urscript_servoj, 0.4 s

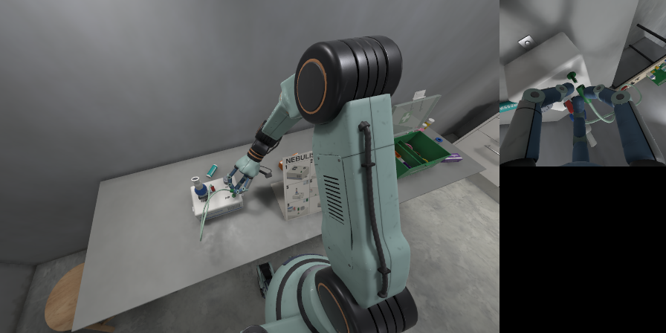R joints -6 32 112 44 60 -163, 350 195 136, -37 58 -73, -56 48 67, 14, tips 0 -24 146, 10 4 143, -10 -2 143. Torso joints 290. Base. Camera 42 196 730, 56 -11 -82, -20 -98 0
servoj([-0.1058, 0.5628, 1.9564, 0.7755, 1.0511, -2.8369])
rq_move(230)
set_thumb([0.000, -0.024, 0.146])
set_index([0.010, 0.004, 0.143])
set_middle([-0.010, -0.002, 0.143])
set_torso([0.290])
set_base([0.000, 0.000, 0.0000])

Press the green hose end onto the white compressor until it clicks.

servoj([-0.1250, 0.5854, 1.9504, 0.7936, 1.0319, -2.8413])
rq_move(255)
set_thumb([0.000, -0.023, 0.147])
set_index([-0.004, -0.001, 0.135])
set_middle([0.005, 0.000, 0.135])
